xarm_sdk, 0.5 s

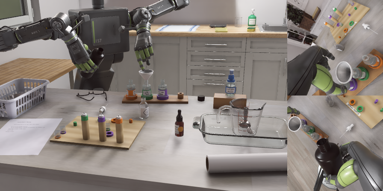R 379 -199 182, -45 68 -58, 71 -12 -69, 48, tips 16 16 124, 22 79 125, 4 80 126, -13 76 122, -28 72 109. L 517 -16 165, 19 19 -96, -70 71 0, 54, tips 15 0 125, 15 -94 126, 6 -43 74, -10 -40 66, -21 -39 60. Base. Camera 1732 -747 512, -81 48 -32, 52 86 -3
right.set_servo_cartesian([378.7, -199.4, 182.1, -129.9, -25.3, 53.4])
right.set_gripper_position(426)
right.move_thumb(16.2, 16.2, 124.2)
right.move_index(22.2, 78.7, 125.5)
right.move_middle(4.3, 79.9, 126.1)
right.move_ring(-12.9, 76.3, 121.9)
right.move_little(-27.8, 72.3, 109.4)
left.set_servo_cartesian([516.7, -15.7, 165.0, -180.0, 15.4, -135.5])
left.set_gripper_position(475)
left.move_thumb(15.3, 0.3, 124.5)
left.move_index(14.8, -93.8, 125.7)
left.move_middle(6.4, -43.1, 73.7)
left.move_ring(-9.7, -39.9, 65.8)
left.move_little(-21.0, -38.9, 59.8)
base.move(0.0, 0.0, 0.0)

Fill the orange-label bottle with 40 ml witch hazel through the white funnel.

right.set_servo_cartesian([378.6, -199.6, 182.6, -129.8, -25.2, 53.4])
right.set_gripper_position(298)
right.move_thumb(20.8, 67.9, 103.1)
right.move_index(20.6, 48.7, 117.4)
right.move_middle(4.7, 60.9, 121.3)
right.move_ring(-12.4, 69.6, 120.9)
right.move_little(-27.7, 72.1, 109.4)
left.set_servo_cartesian([517.1, -15.1, 155.4, -179.9, 15.4, -135.5])
left.move_thumb(15.4, 0.1, 124.6)
left.move_index(15.0, -94.0, 125.5)
left.move_middle(6.4, -43.1, 73.8)
left.move_ring(-9.8, -39.9, 65.7)
left.move_little(-20.8, -38.8, 59.9)
base.move(0.0, 0.1, 0.0)
